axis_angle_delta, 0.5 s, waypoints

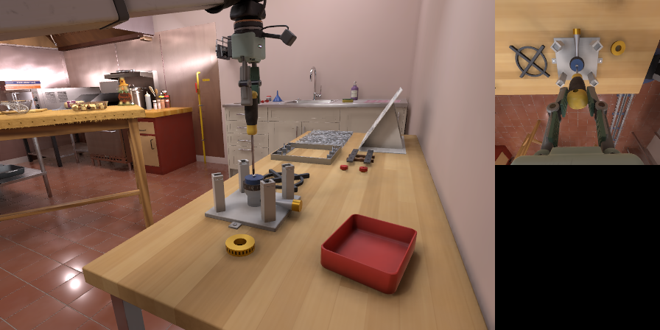R 823 -227 281, 0 0 -100, -100 -1 0, 32. Base. Camera 239 -508 311, 85 44 -28, 44 -90 -4

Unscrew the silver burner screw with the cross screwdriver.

position: 0.0 0.2 0.1; rotation: 0.00 0.00 -1.00 75.7; gripper: 0.0
base: 0.0 0.0 0.0
